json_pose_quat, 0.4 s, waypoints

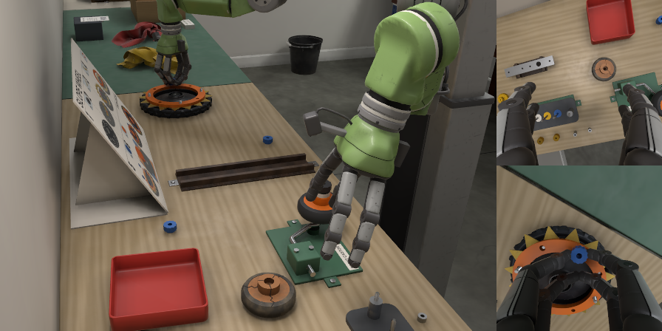R 451 -508 874, -1 0 -100, -87 -50 1, 19, tips 18 -17 146, 18 18 146, -18 4 141, -18 -6 141. L 399 527 1030, 32 -1 -95, -26 -96 -8, 126, tips 18 74 147, 18 -74 147, -18 -74 147, -18 74 147. Base. Camera 677 1061 1438, -25 -84 -48, -96 28 1
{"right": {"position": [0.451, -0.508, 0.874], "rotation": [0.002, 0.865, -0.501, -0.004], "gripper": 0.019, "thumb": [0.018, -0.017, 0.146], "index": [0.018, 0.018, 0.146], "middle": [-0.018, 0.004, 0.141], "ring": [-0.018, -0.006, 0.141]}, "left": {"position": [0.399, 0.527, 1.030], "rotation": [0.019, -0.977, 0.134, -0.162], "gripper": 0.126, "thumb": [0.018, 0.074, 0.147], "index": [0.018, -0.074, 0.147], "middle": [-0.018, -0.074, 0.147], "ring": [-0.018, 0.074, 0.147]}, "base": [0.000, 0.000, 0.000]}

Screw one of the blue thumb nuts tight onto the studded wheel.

{"right": {"position": [0.465, -0.507, 0.875], "rotation": [0.003, 0.572, -0.820, -0.002], "gripper": 0.004, "thumb": [0.019, 0.004, 0.137], "index": [0.018, -0.012, 0.132], "middle": [-0.018, -0.012, 0.132], "ring": [-0.018, 0.011, 0.133]}, "left": {"rotation": [0.018, -0.977, 0.134, -0.162]}}
